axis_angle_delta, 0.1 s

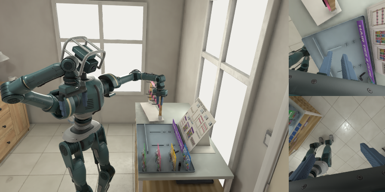R 333 -338 509, 1 0 -100, 0 -100 0, 110. L 366 471 243, 2 3 -100, 100 4 2, 23. Base. Camera 1034 -897 933, -47 79 -38, 85 52 3

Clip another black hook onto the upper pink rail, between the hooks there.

right position: 0.0 0.0 0.0
left position: 3.6 -3.3 -2.0; rotation: -0.07 -0.03 1.00 9.5
